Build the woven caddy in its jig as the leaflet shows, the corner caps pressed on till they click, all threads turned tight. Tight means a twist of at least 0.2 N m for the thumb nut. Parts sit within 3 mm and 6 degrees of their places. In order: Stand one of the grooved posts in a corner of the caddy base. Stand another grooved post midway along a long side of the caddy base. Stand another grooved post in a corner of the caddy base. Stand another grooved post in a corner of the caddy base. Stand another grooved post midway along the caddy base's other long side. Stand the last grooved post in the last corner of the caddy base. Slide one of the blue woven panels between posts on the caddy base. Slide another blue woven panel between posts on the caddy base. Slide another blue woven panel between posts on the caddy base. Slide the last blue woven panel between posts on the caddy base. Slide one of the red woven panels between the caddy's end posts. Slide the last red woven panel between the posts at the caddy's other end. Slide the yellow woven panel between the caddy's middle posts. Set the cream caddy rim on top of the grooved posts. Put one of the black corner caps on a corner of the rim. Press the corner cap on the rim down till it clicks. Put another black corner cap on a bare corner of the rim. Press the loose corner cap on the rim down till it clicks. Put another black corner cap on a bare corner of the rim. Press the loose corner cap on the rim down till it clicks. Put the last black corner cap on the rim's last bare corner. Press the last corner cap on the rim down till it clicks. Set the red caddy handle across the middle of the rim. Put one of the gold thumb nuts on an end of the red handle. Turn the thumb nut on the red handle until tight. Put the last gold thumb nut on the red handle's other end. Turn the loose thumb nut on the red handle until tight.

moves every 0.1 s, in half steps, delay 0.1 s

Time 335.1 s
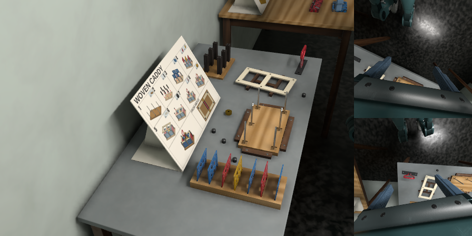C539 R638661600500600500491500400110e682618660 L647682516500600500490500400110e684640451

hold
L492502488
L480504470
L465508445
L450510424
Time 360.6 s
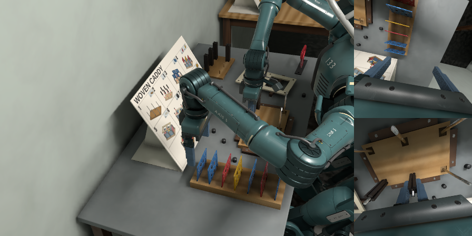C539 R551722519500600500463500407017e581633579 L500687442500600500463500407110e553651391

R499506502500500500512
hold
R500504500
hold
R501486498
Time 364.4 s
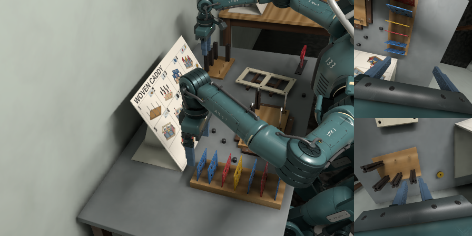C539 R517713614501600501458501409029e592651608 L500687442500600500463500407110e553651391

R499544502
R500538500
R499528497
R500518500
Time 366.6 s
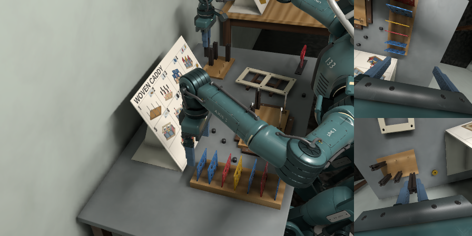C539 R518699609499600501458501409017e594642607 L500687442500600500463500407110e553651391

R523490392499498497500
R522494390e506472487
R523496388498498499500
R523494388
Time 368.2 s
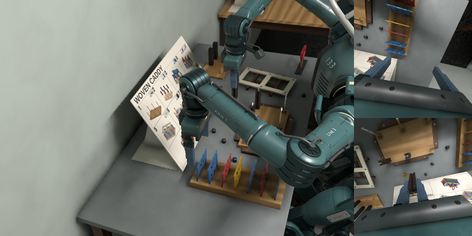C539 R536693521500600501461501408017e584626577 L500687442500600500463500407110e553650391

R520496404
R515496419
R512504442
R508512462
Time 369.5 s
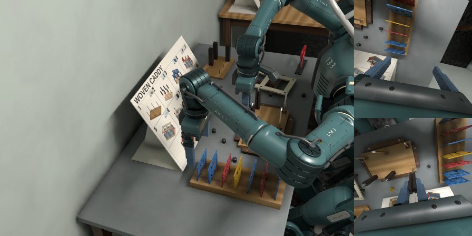C539 R541695496500600500462500407017e580627559 L500687442500600500463500407110e553651391

R497508501
R500506500
R500508500
R500508500
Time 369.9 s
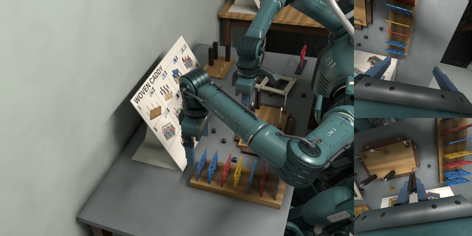C539 R541697496499600501463500407017e579627559 L500687442500600500463500407110e553651391

R500508500
R500506500
R500504500
R500504500
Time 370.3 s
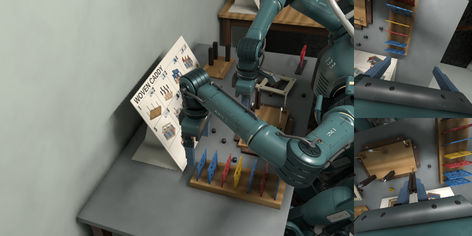C539 R541698496499600501463500407017e579627559 L500687442500600500463500407110e553651391

hold
hold
hold
R500518500
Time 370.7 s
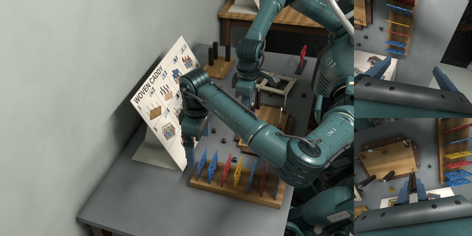C539 R541699496499600501463500407017e579628559 L500687442500600500463500407110e553651391

R500538500
R500560500e489518495
R499570502e488522493
R499572502
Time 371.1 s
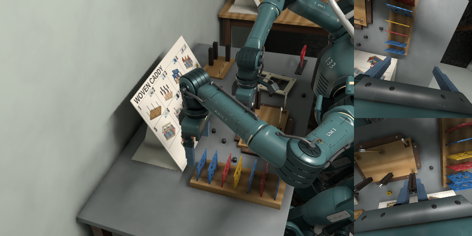C539 R541710496499600501463500407017e577631558 L500687442500600500463500407110e553651391

R500564500
R500548500
R498534499
R500522500
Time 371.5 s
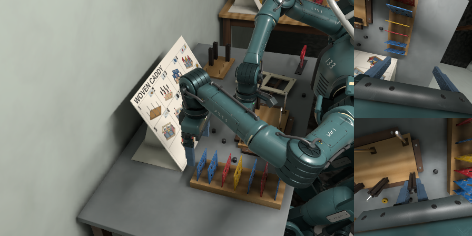C539 R541720496499600501463500407017e574636557 L500687442500600500463500407110e553651391

R500514500
R500508500
hold
hold
R500506500500500500512
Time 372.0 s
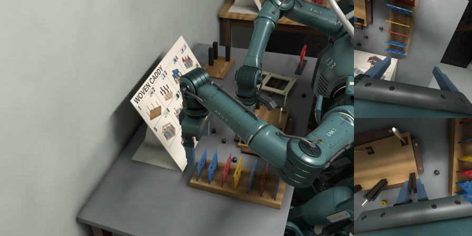C539 R541722496499600501463500407017e574637557 L500686442500600500463500407110e553651391

hold
hold
hold
R500494500
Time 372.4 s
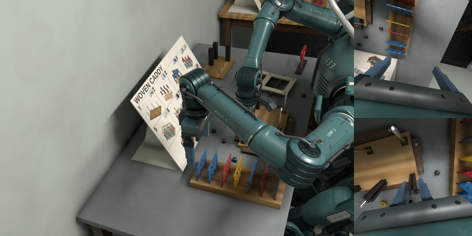C539 R541723496499600501463500407029e574637557 L500687442500600500463500407110e553651391

R500476500
R500454500
R500424500
R498406506500502500500e524456510
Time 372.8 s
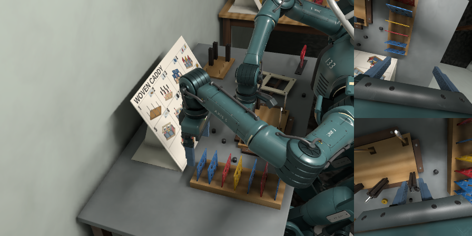C539 R541718496499600501463500407029e575635557 L500687442500600500463500407110e553651391

R497412523500508500500
R494436548500516500500
R491468577500528500500
R486494598500536500500
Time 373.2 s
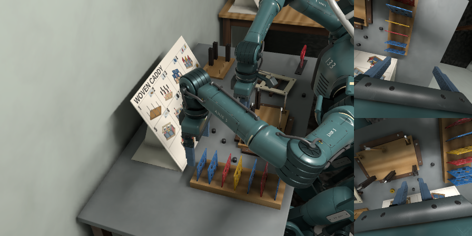C539 R540700503499600500456500410029e581626566 L500687442500600500463500407110e553651391

R485506609500538500500e525490572
R484508611500538500500e529492569
R485506609500540500500e529496565
R485508609501540498500e527502562
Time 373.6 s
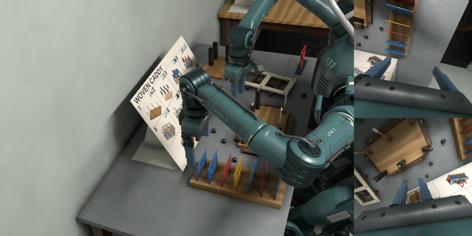C539 R537701525499600500433499426029e586625580 L500687442500600500463500407110e553651391

R484508611501538498500e529502558
R484508611500538500500
R483506608500540500500
R483508608500540500500
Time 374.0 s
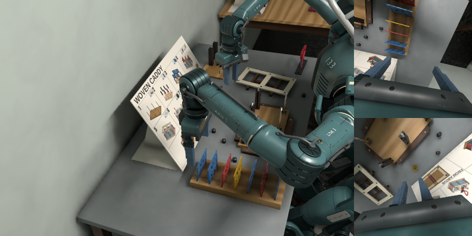C539 R534703548499600500415500448029e592626593 L500687442500600500463500407110e553651391

R485508609502538501500
R484508611502538501500
R484506611500538500500e522528545
R485506609500538500500e519538547
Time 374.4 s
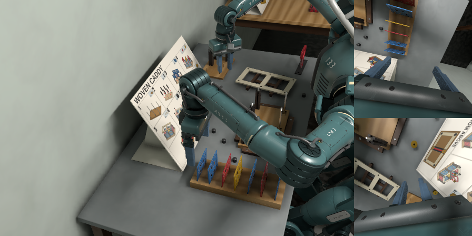C539 R531704571499600501404500473029e598630602 L500687442500600500463500407110e553651391

R485508609500540500500e516540544
R485506609500540500500
R484508611500538500500e509534526
R484508611502538501500e503538523
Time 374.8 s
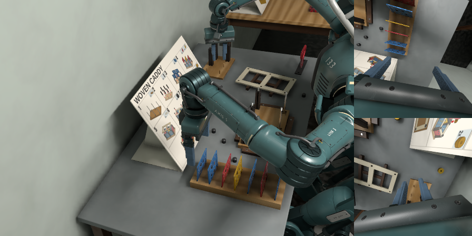C539 R528706593500600500400500502029e600638610 L500687442500600500463500407110e553651391

R483508608502538501500
R484506607500538500500
R487506595500534500500
R489506580500530500500
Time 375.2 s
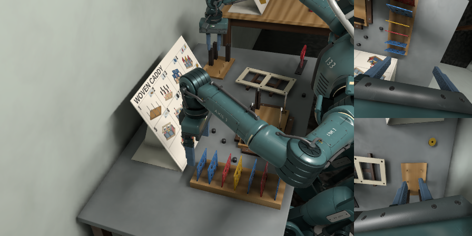C539 R524707616500600500404500529029e599645612 L500687442500600500463500407110e553651391

R490512557502520501500
R493518536502512501500
R497520516
R499516506
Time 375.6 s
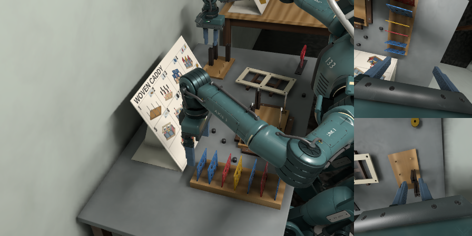C539 R523710627500600501409500541029e596649611 L500687442500600500463500407110e553651391

R500510500
hold
R500502500
R500500500500502500500
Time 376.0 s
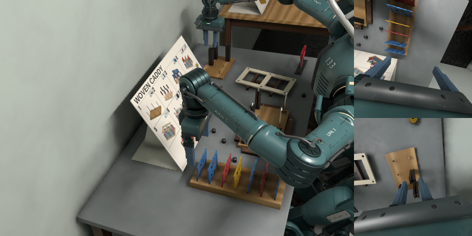C539 R523712627500600501409500541029e596649611 L500687442500600500463500407110e553651391

hold
R498500499500500500500
hold
R500500500
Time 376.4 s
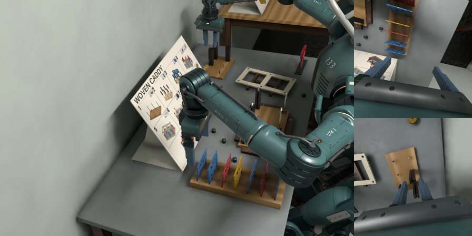C539 R523712627500600501409500541029e596649611 L500687442500600500463500407110e553651391

R502502501
R502518501
R501536498501500498500
R501544498
R500540500
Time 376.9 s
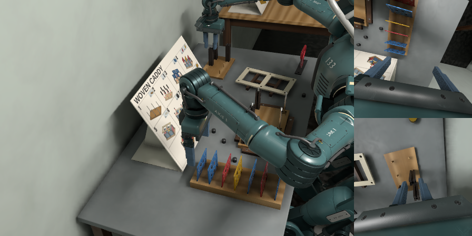C539 R523715627500600501409500541029e596651612 L500687442500600500463500407110e553651391

R500530500
R500520500
R500508500
R500504500
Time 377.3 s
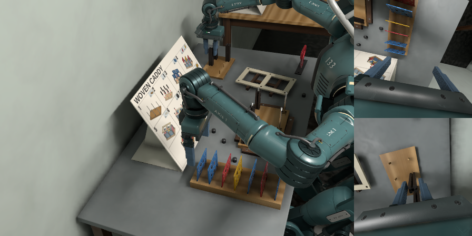C539 R523722627501600501409500541029e595654612 L500687442500600500463500407110e553651391

R500502500500500500470
hold
hold
hold
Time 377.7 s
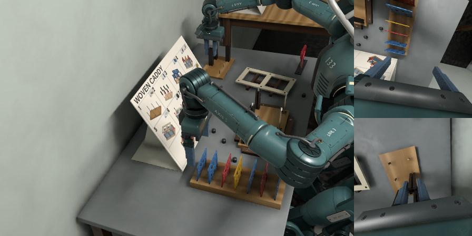C539 R523723627501600501409500541018e595654612 L500687442500600500463500407110e553651391

hold
hold
R500478500
R500454500
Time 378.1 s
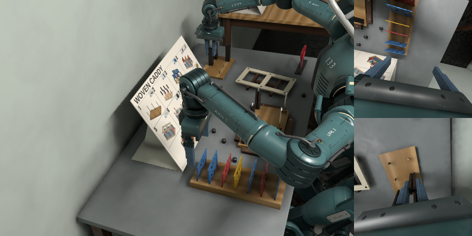C539 R523722627501600501409500541017e595654612 L500687442500600500463500407110e553651391

R500424500
R502408496e503456488
R510404482
R522416464
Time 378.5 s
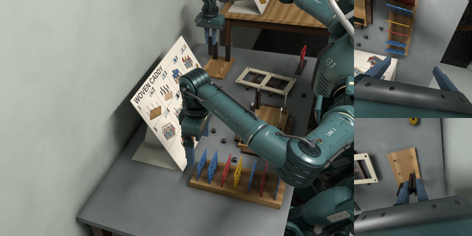C539 R523706626501600501409500541017e596648611 L500687442500600500463500407110e553651391

R542446440
R553474418498498499500
R560492406
R562494403e551468513
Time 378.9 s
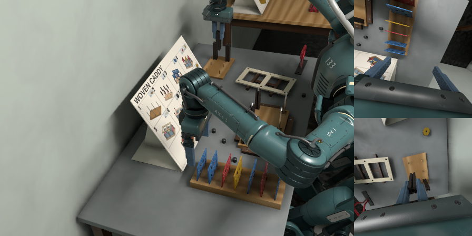C539 R532696613500600501409500541017e605638613 L500687442500600500463500407110e553651391

R562496403e544470508
R562496403498498499500e538474503
R562496403
R562496403
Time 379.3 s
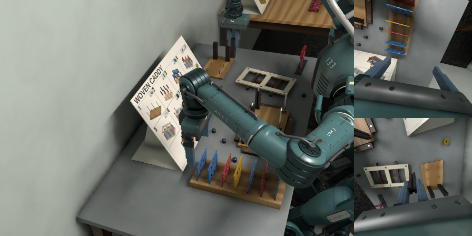C539 R545695593500600501408500540017e615632616 L500687442500600500463500407110e553650391

R562494403
R562496403500498500500
R562494403e506470481
R562496403e501466477
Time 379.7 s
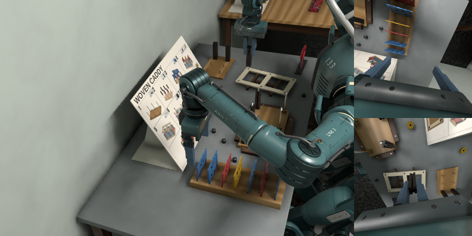C539 R559694570500600502408499539017e619626613 L500687442500600500463500407110e553651391

R562494403e497466472
R561496404498498499500e490468467
R559494404e486464461
R559494406e484464456
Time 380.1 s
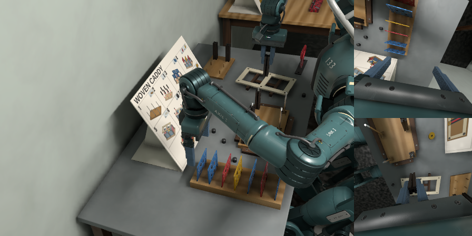C539 R572693551499600501408499538017e618619606 L500687442500600500463500407110e553651391

R555496415e484466456
R545498426498498499500e485472459
R533502445e487478466
R522510464
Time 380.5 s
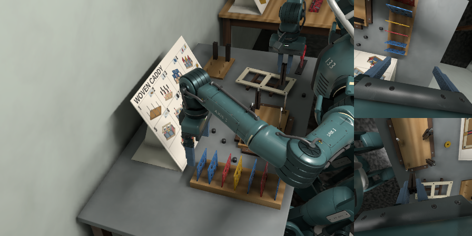C539 R582693535500600501407499537017e615612598 L500687442500600500463500407110e553651391

R510514482
R503514493
R501510498
hold
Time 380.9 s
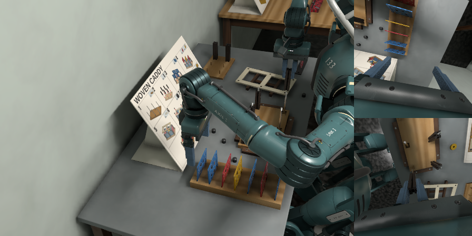C539 R583695533500600501407500537017e613612596 L500687442500600500463500407110e553651391

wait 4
R500504500
R500508500501502498500
R500508500
R500506500
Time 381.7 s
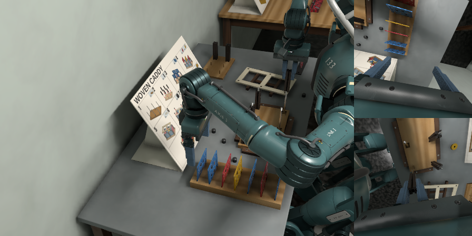C539 R583696533500600501407500538017e612612595 L500687442500600500463500407110e553651391

R500506500
R500508500
R500508500
R500508500
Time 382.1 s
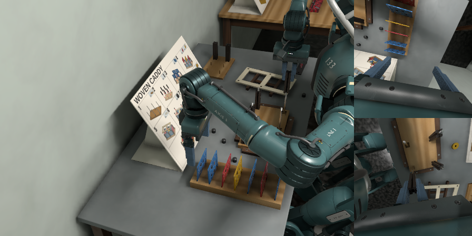C539 R583697533501600501407500538017e612612595 L500687442500600500463500407110e553651391

hold
R500502500
hold
hold
R500518500
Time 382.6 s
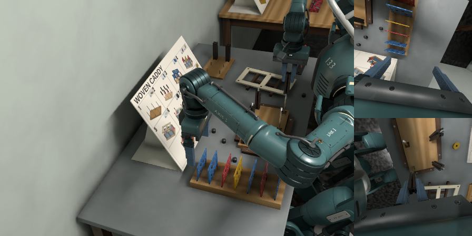C539 R583699533501600501407500538017e611612595 L500687442500600500463500407110e553651391

R500540500
R500562500
R500570500e463510480
R500570500e462510477
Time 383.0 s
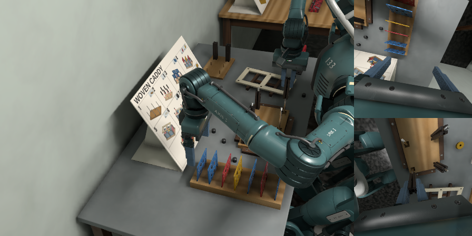C539 R583708533501600501407500538017e605614592 L500687442500600500463500407110e553651391

R500562500e464512478
R500548500e471510481
R500536500
R499524502
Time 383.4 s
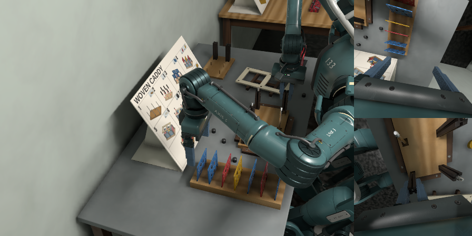C539 R583719533501600501407500538017e599616589 L500687442500600500463500407110e553651391

R500514500
R500506500
R500504500
hold
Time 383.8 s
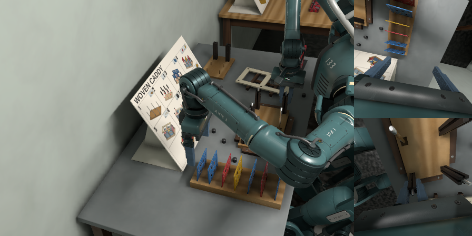C539 R583722533501600501407500538017e597617587 L500687442500600500463500407110e553651391

hold
R500504500500500500512
hold
hold
hold
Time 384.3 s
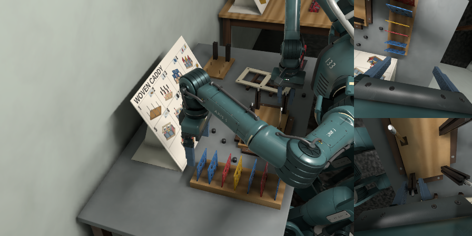C539 R583723533501600501407500538029e597617587 L500687442500600500463500407110e553651391

R500488500
R500468500
R500440500
R500414500
